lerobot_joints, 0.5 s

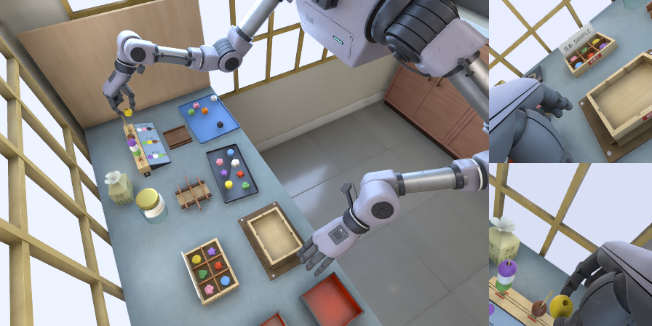R joints 33 10 81 20 -78 -3, 644 -307 990, -2 14 -99, 100 9 -1, 13, tips 15 26 125, 22 63 126, 5 45 63, -12 42 56, -28 39 51. L joints -47 54 127 8 -40 48, 307 399 907, 0 0 -100, -100 0 0, 96, tips 15 12 123, 26 -105 124, 5 -106 125, -16 -106 122, -40 -102 103. Torso joints 540. Base. Camera 598 536 1654, -26 -53 -81, -88 47 -2
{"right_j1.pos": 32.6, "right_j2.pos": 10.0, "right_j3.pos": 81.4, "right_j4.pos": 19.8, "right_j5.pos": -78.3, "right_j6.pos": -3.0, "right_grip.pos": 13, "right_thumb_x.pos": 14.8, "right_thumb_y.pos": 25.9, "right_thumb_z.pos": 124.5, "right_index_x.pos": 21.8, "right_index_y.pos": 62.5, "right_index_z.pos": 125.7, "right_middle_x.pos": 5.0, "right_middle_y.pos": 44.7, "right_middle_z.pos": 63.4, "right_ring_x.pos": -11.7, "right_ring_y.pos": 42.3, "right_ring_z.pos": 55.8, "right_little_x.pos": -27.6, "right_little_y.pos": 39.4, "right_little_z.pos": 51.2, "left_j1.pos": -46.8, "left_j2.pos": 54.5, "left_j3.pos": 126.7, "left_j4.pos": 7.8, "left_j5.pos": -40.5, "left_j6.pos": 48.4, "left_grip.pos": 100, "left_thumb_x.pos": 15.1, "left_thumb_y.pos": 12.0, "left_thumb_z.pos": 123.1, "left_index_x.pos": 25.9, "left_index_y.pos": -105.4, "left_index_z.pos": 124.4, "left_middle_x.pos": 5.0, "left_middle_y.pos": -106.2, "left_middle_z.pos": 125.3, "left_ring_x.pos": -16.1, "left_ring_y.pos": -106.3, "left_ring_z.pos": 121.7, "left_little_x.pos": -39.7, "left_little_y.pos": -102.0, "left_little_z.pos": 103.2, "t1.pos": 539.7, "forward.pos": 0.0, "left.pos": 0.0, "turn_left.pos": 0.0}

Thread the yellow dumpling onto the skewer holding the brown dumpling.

{"right_j1.pos": 36.9, "right_j2.pos": 8.5, "right_j3.pos": 73.9, "right_j4.pos": 18.2, "right_j5.pos": -74.9, "right_j6.pos": -4.6, "right_grip.pos": 0, "right_thumb_x.pos": 17.5, "right_thumb_y.pos": 39.1, "right_thumb_z.pos": 121.4, "right_index_x.pos": 20.9, "right_index_y.pos": 50.0, "right_index_z.pos": 121.7, "right_middle_x.pos": 5.0, "right_middle_y.pos": 44.8, "right_middle_z.pos": 63.4, "right_ring_x.pos": -11.6, "right_ring_y.pos": 42.3, "right_ring_z.pos": 55.8, "right_little_x.pos": -27.3, "right_little_y.pos": 39.5, "right_little_z.pos": 51.1, "left_j1.pos": -46.8, "left_j2.pos": 54.6, "left_j3.pos": 126.7, "left_j4.pos": 8.0, "left_j5.pos": -40.5, "left_j6.pos": 48.5, "left_grip.pos": 100, "left_thumb_x.pos": 15.0, "left_thumb_y.pos": 11.9, "left_thumb_z.pos": 123.1, "left_index_x.pos": 25.9, "left_index_y.pos": -105.4, "left_index_z.pos": 124.4, "left_middle_x.pos": 5.0, "left_middle_y.pos": -106.2, "left_middle_z.pos": 125.3, "left_ring_x.pos": -16.1, "left_ring_y.pos": -106.3, "left_ring_z.pos": 121.7, "left_little_x.pos": -39.7, "left_little_y.pos": -102.0, "left_little_z.pos": 103.2, "t1.pos": 539.7, "forward.pos": 0.0, "left.pos": 0.1, "turn_left.pos": 0.0}
